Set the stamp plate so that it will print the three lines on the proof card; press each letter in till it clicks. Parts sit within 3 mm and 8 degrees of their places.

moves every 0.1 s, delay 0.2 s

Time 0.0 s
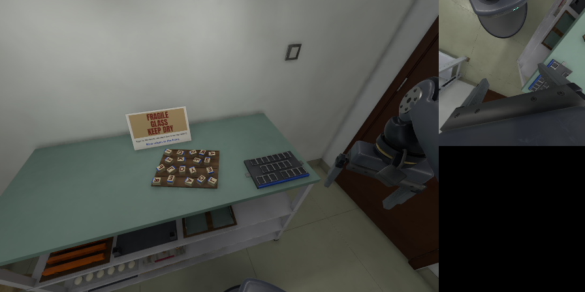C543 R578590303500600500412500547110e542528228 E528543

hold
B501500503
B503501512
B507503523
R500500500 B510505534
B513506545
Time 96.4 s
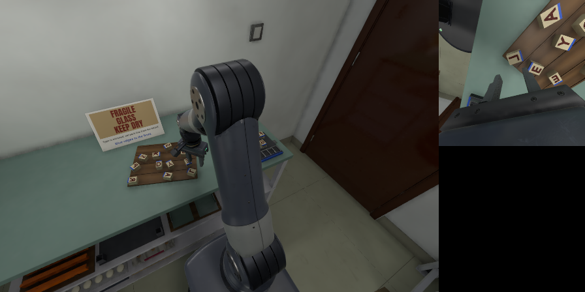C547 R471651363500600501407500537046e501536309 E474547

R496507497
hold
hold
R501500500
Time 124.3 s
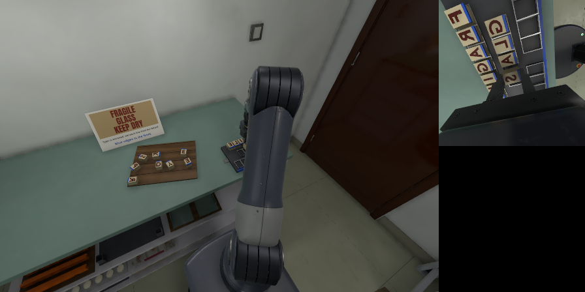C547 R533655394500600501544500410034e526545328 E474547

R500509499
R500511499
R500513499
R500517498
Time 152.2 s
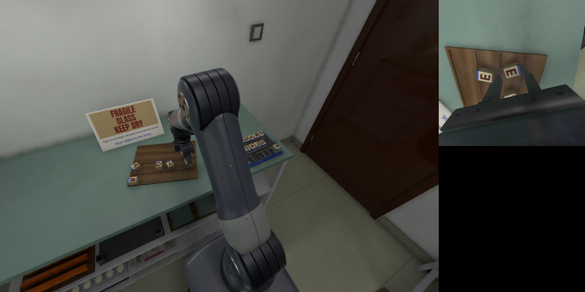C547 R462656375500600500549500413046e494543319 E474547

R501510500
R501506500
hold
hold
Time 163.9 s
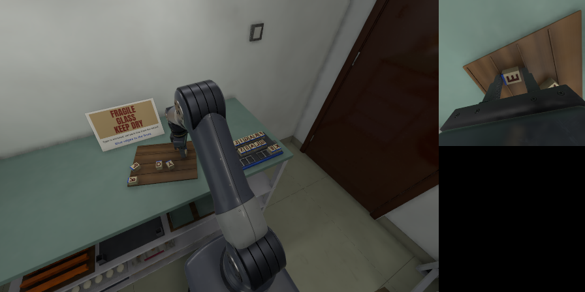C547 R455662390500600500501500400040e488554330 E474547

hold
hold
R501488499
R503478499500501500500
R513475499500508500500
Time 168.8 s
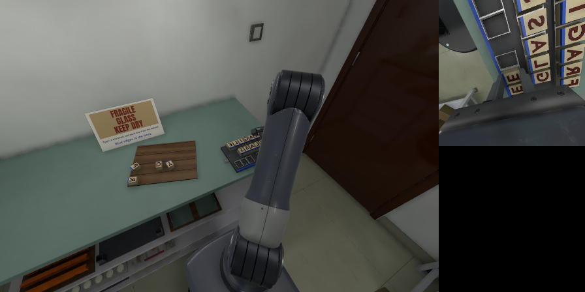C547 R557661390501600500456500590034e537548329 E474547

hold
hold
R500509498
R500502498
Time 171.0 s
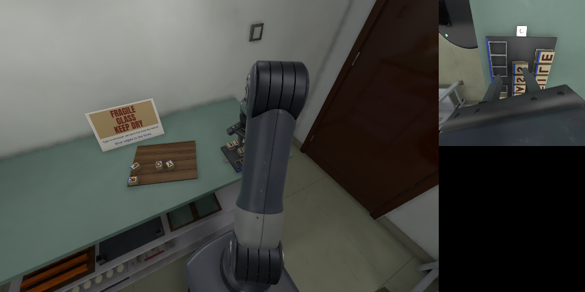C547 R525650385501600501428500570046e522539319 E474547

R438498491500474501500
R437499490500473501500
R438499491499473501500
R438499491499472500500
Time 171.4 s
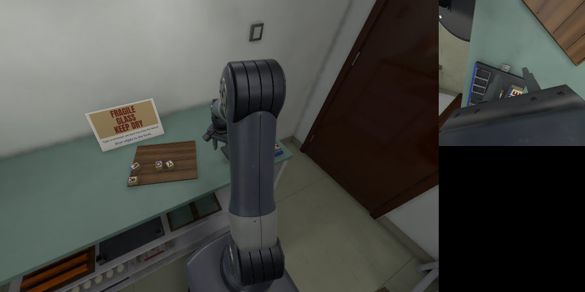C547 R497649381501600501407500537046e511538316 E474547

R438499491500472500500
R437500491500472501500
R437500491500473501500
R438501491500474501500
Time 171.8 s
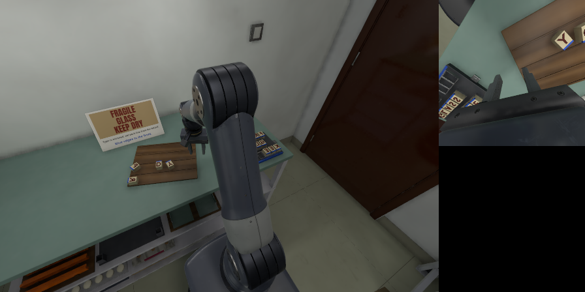C547 R471648377501600500400501496046e499540316 E474547

R438501491500474501500
R439501491500476501500
R439502491500477501500
R439503491500478500500
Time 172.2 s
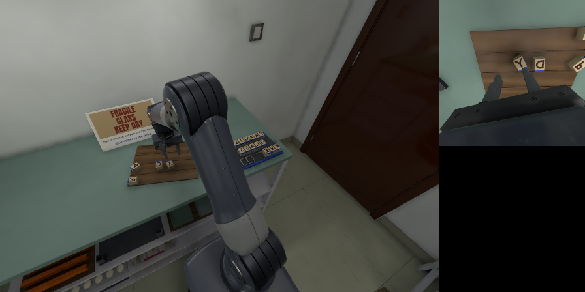C547 R443649373500600500410500457046e486545317 E474547

R440504491500480500500
R447507492500484501500
R457509494500487501500
R472510496500491501500
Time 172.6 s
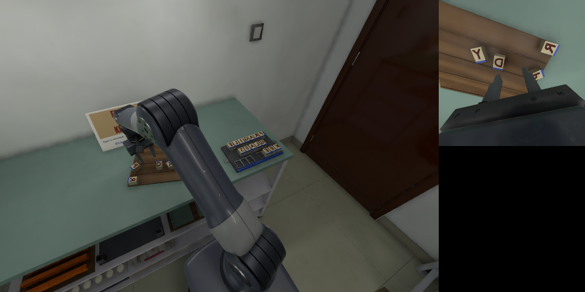C547 R419650370501600500426501433046e472555318 E474547

R485509497500495501500
R495505499
hold
R501499500500500500500
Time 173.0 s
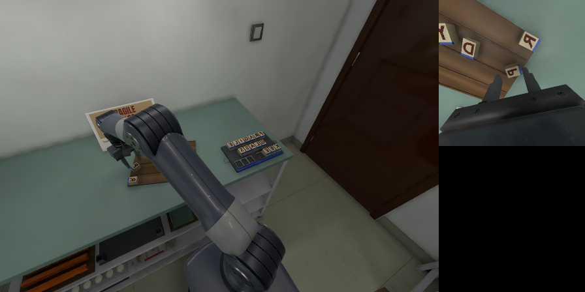C547 R403654368500600500439500421046e463563319 E474547

hold
hold
R502499499
hold
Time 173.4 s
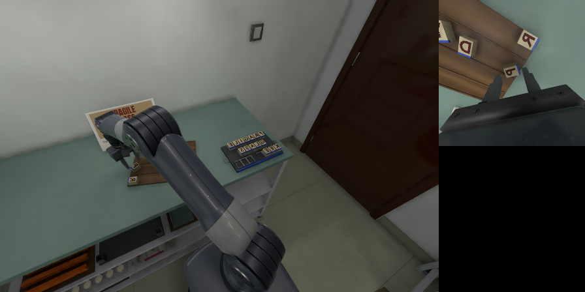C547 R402655368500600500440500420046e463564319 E474547

R501502499
R501506499
R501511499
R501513499
R501511499
R501507499
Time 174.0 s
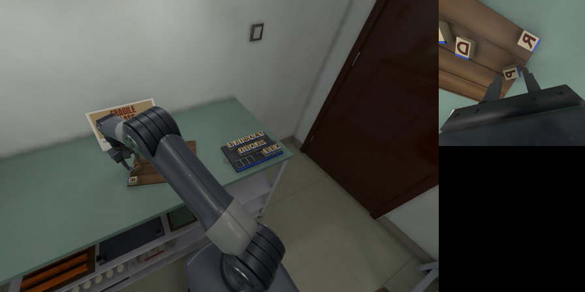C547 R402658367500600500440500420046e462565320 E474547

hold
R502501500
R502499500500499501478
hold
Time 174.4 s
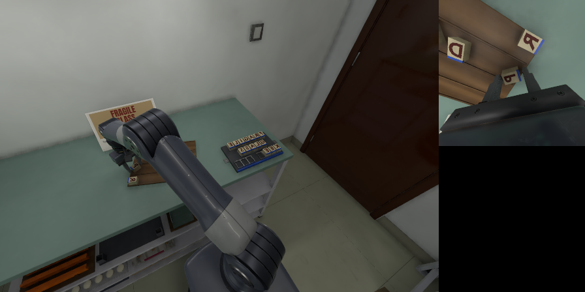C547 R402662367500600500440500420046e461566320 E474547

R501499499500500500500
hold
hold
hold
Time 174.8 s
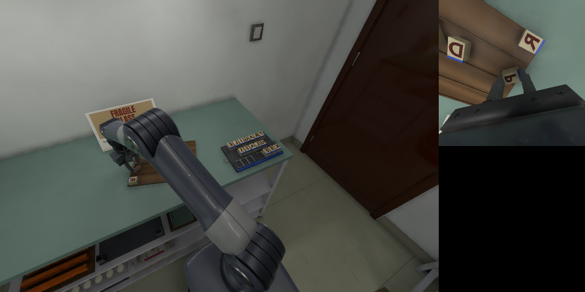C547 R402662367499600500440500420035e461566320 E474547

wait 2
R501489500
R502479500
R511476501500498500500
R525479503500496500500
R539483505500494500500
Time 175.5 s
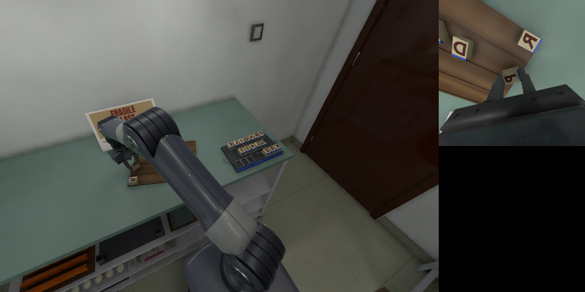C547 R402658367500600500440500420034e462564320 E474547

R550487506500492500500
R555491507500490500500
R556493507500490500500
R556494507500489500500
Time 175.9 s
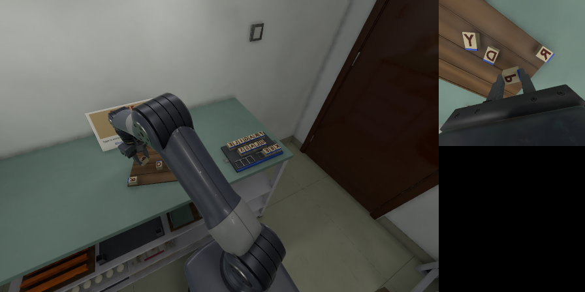C547 R414651369500600500446500416034e472554318 E474547

R556495507501488499500
R555496507501488499500
R556496506500488499500
R555497506500487500500
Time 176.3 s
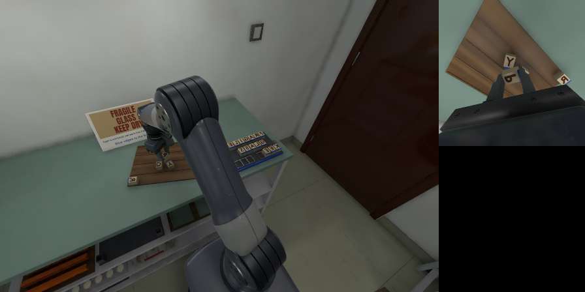C547 R441648372499600500462500407034e485545317 E474547

R555497507500487500500
R556497507500487499500
R556498507500486499500
R555498507500486499500
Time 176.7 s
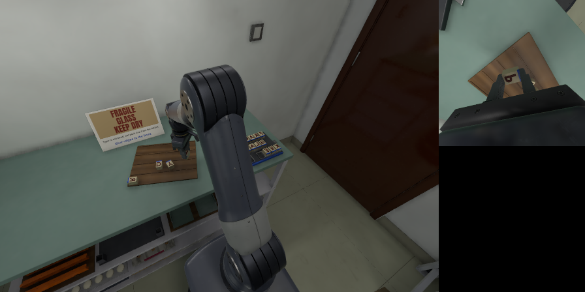C547 R464647375499600500481500402034e497540315 E474547

R555498507500487499500
R556498507500487500500
R556499506500487500500
R555500506501487499500
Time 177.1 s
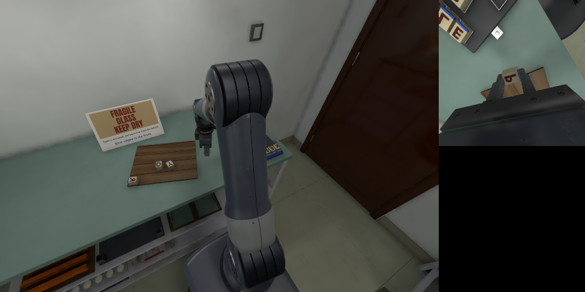C547 R485647378500600500499500400034e507537314 E474547

R555500506501487499500
R555500507500488499500
R555501507500489499500
R554503506500490500500
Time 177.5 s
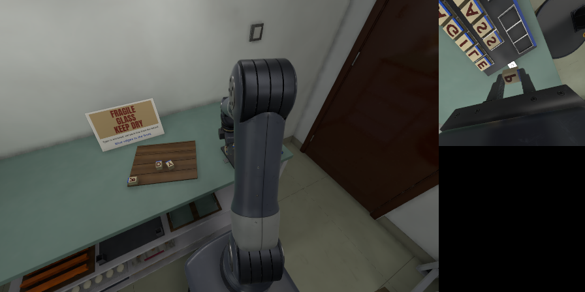C547 R512647381499600500520500402034e517537315 E474547

R554504506500490500500
R550506506500491499500
R543508506500493499500
R529510503500495499500
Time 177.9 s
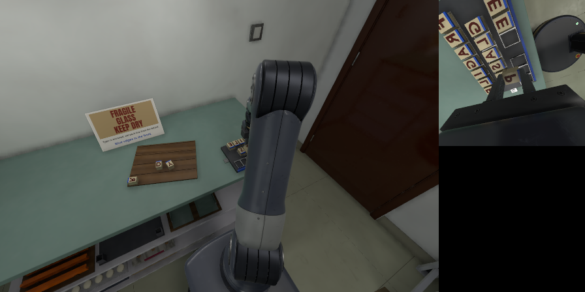C547 R533648384499600500534500406034e526539318 E474547

R517510502
R507506501501499500500
hold
hold
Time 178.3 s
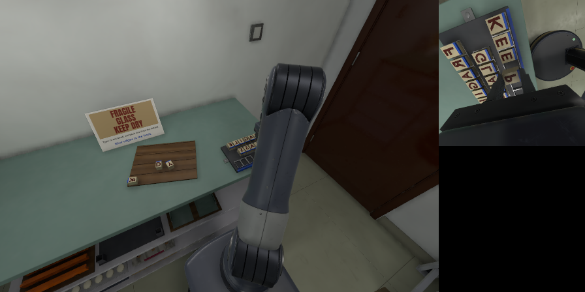C547 R549652386500600499543500410034e532542322 E474547

hold
R499503499
R500507499500499499500
R500510499
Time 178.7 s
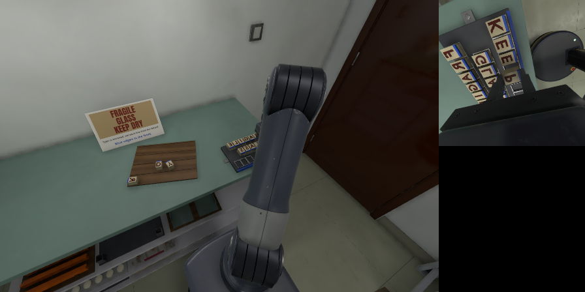C547 R550653386500600500543500410034e533542322 E474547

R500511499
R500511499
R500510499
R500510499
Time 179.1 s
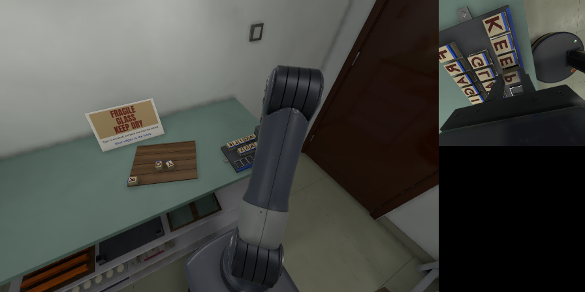C547 R550657386500600500544500410034e533544324 E474547

R499511499
R499512499
R499516498
R499517498
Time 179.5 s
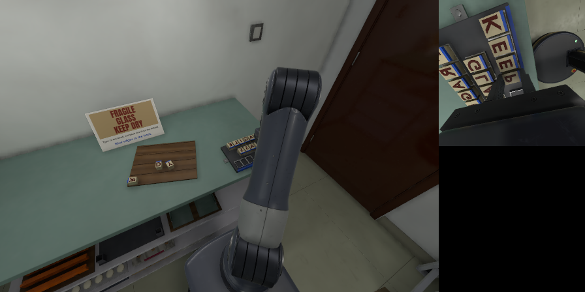C547 R550660386500600500544500410034e534545327 E474547

hold
hold
R498509498
R498502498
R498500498
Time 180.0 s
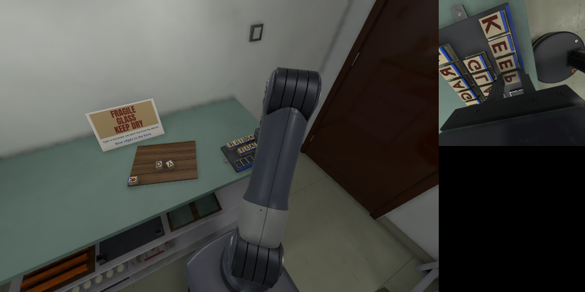C547 R550660387500600500544500410034e534546327 E474547

R499500498500500500512
hold
hold
hold
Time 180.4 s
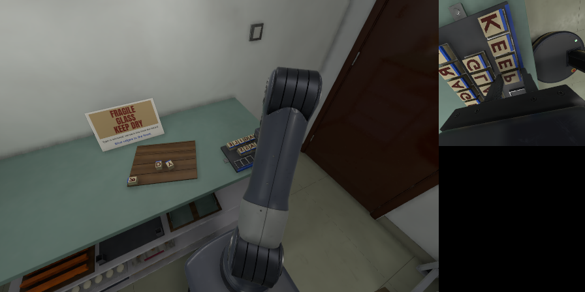C547 R550660386500600499544500410045e534545326 E474547

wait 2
R499490499
R497481499
R486478498
R473482496500501500500
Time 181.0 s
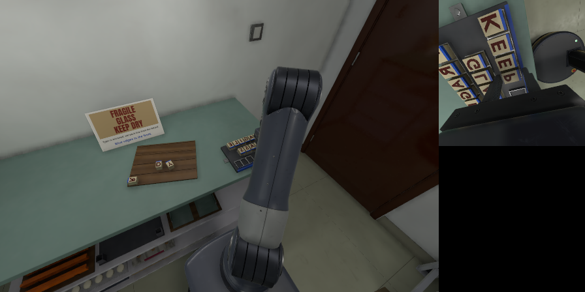C547 R550659385500600500544500410046e534544325 E474547

R460486494500502500500
R452491493500503500500
R447494493500503501500
R447495493500503501500
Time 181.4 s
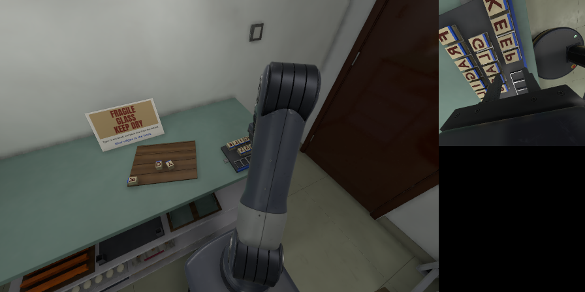C547 R539651384500600500543500410046e528540320 E474547

R447496493500503500500
R447498492500503500500
R446499492500503501500
R447498493500503501500
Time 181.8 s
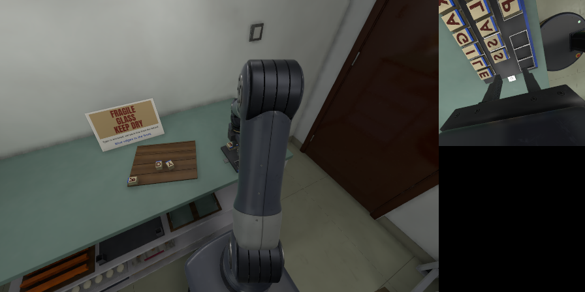C547 R516649382500600500538500408046e518537316 E474547

R448498493500503501500
R447499493500503501500
R447500493500503501500
R447500493500503500500
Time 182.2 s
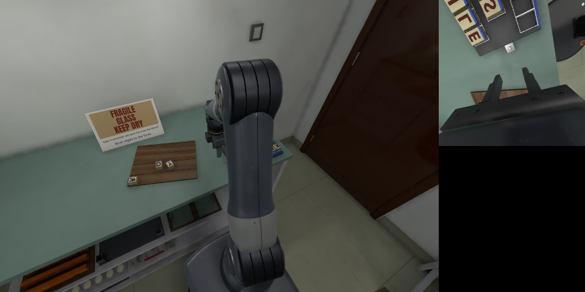C547 R493648378500600500534500406046e509537315 E474547

R447500493500503500500
R447500493500503501500
R448501493500503501500
R448502492500503501500
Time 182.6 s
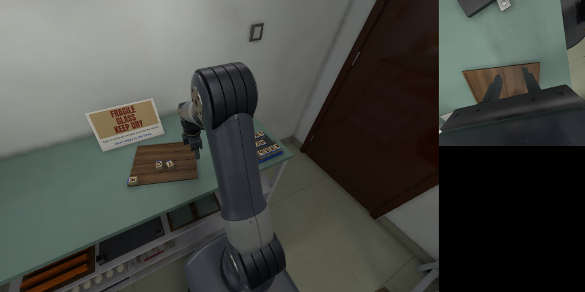C547 R470648376501600500530500404046e499539315 E474547

R448504492500503501500
R449505493500503501500
R454506494
R460508494500502500500
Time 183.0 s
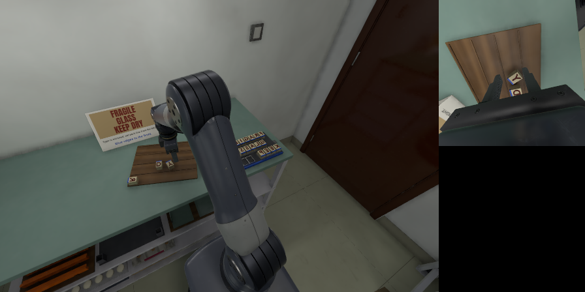C547 R447649373500600500525500403046e488544316 E474547

R473511496
R486511498
R496506499500500501500
hold
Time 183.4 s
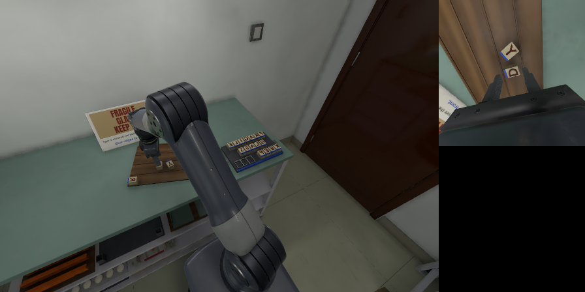C547 R430653370501600500522500402046e478550318 E474547

hold
hold
R501499500
hold
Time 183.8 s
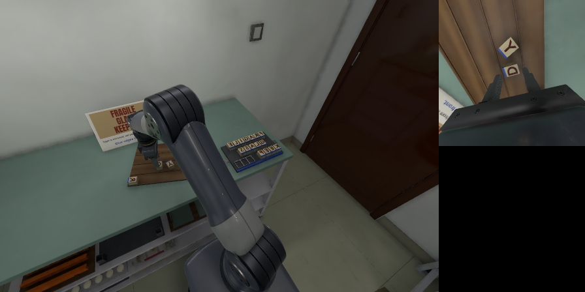C547 R428655370500600500522500402046e477551319 E474547

R502499500
hold
R502499500
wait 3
R502504499
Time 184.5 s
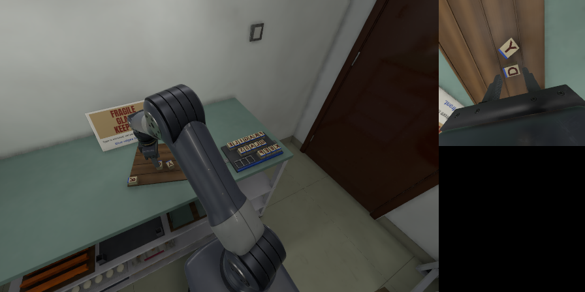C547 R428655371500600500522500402046e477551319 E474547

R502509500
R502513500
R502512499
R501509499
R501506500
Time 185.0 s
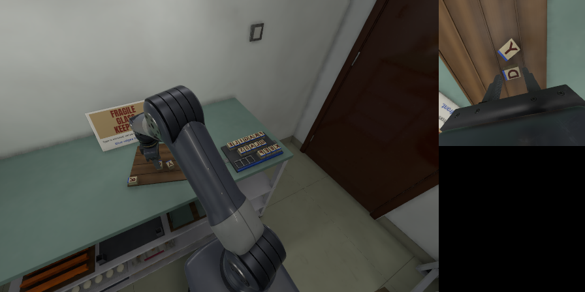C547 R429659371500600500522500402046e476553320 E474547

hold
R501500499
R501499499500501500478
hold
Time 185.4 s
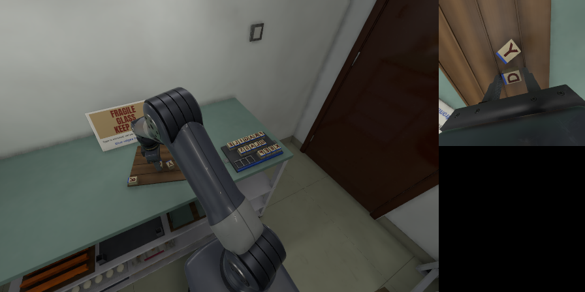C547 R429662371500600500522500402046e475554321 E474547

hold
hold
hold
hold
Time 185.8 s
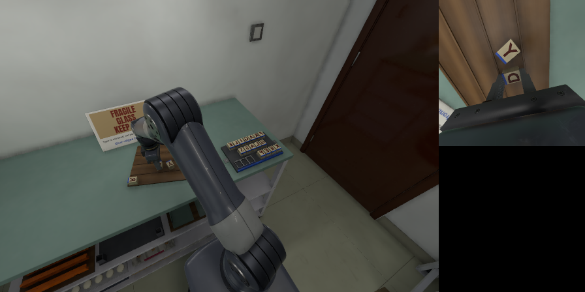C547 R429662371500600500521500402035e475554321 E474547

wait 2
R501489500
R502478500
R507472500500504500500
R515473500500510500500
R532478502500520500500
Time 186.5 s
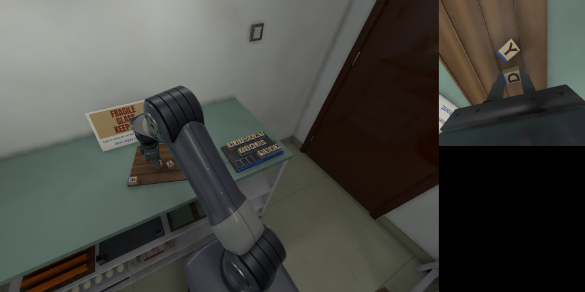C547 R429659371500600500521500402034e477552320 E474547

R547485503500529500500
R554490504500535500500
R553494504500537500500
R550496504500538500500
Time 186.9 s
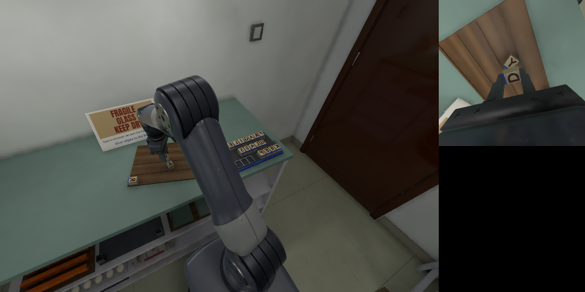C547 R441648372500600500493500400034e486545316 E474547

R548497503499538500500
R547497503500539500500
R545498504500538499500
R544498503500538499500
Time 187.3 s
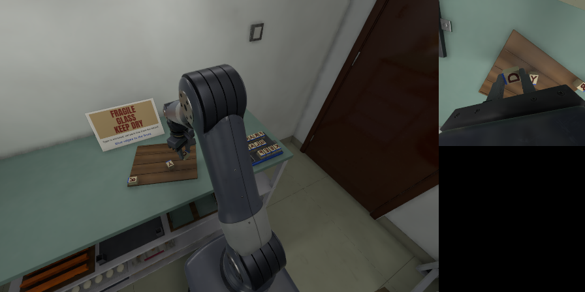C547 R463647373500600500440500420034e497539314 E474547

R543499503500538500500
R544499503500539500500
R544499503500538500500
R544499503500538500500
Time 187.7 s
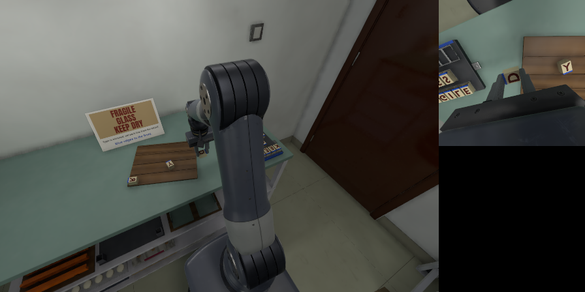C547 R482646375500600500406500466034e505537312 E474547

R545500503500538500500
R547501504500538500500
R549501504500539499500
R551502503500538499500
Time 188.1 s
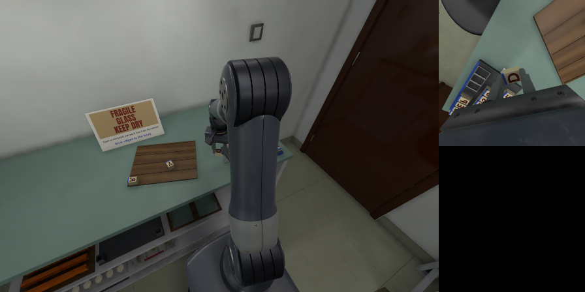C547 R501646376499600500403499523034e513535312 E474547

R552504503500537500500
R548507503500532500500
R542509503500526499500
R529511502500518499500
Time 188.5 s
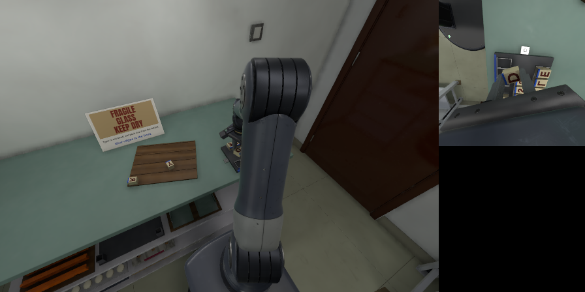C547 R523647378499600500431499572034e521536313 E474547

R516511501500511500500
R506507500500505500500
hold
hold
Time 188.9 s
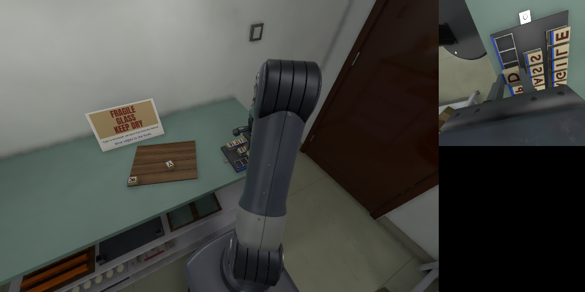C547 R536652379499600500455500589034e526538317 E474547

hold
R500500500
hold
R499503500
R497506500
R497510500500499499500
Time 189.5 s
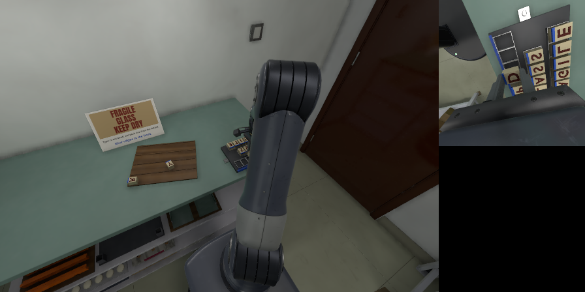C547 R536653379499600500456500590034e527538317 E474547

R499513500
R500512499
R501510499
R500509499
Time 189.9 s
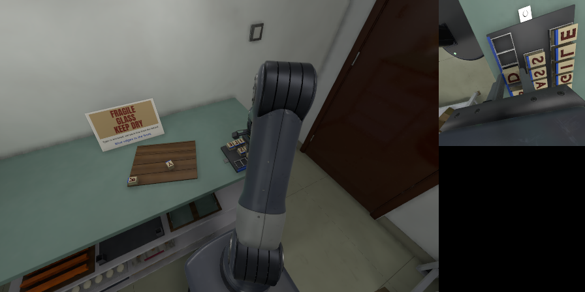C547 R535657379500600499456501590034e527540320 E474547

R500511499
R500512499
R500517499
hold
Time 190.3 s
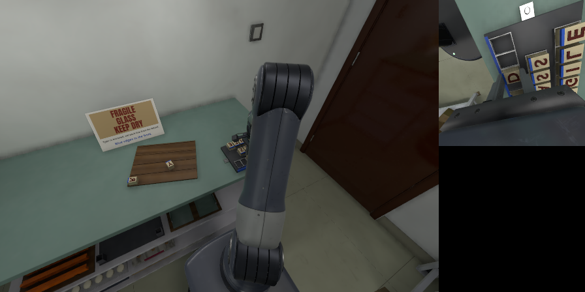C547 R535660379500600500456500590034e527541322 E474547

R500517499
hold
hold
R500509499
R500502499
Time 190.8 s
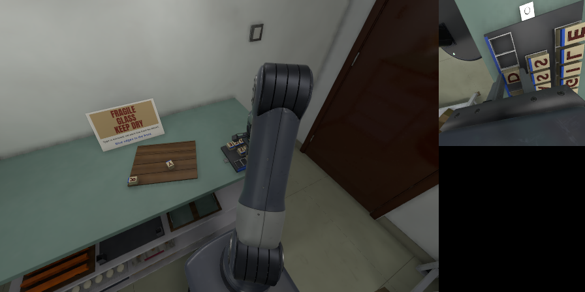C547 R536660380500600500456500590034e527541323 E474547

R500500499
R500500499501500500512
hold
hold
